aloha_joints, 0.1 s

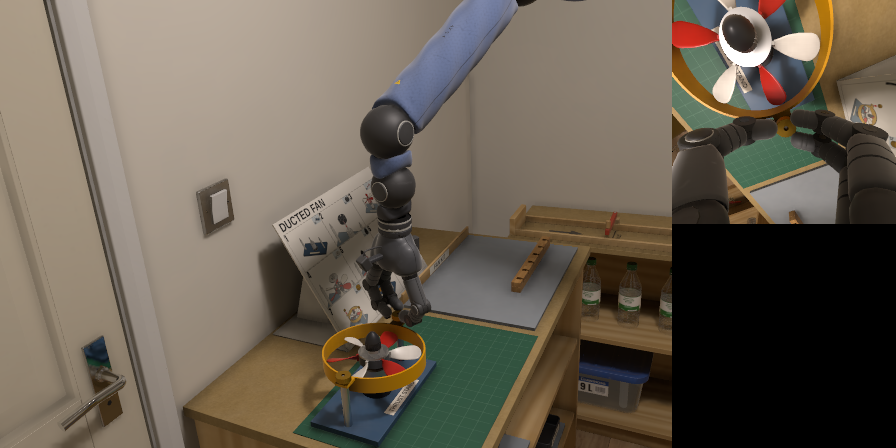R joints 94 30 -124 100 -59 -5 -169, 746 -177 108, 4 -4 -100, 84 -54 6, 15, tips 0 -19 157, 15 17 159, -15 20 160. Torso joints 940. Base. Camera 359 820 705, 42 -84 -35, -91 -41 -10
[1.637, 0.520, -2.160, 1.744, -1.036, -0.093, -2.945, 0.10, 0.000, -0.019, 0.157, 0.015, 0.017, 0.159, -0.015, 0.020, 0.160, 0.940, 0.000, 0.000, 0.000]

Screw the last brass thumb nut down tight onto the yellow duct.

[1.609, 0.525, -2.121, 1.729, -1.070, -0.099, -2.637, 0.00, 0.000, -0.015, 0.155, 0.015, 0.013, 0.157, -0.015, 0.014, 0.157, 0.943, 0.000, 0.000, 0.000]
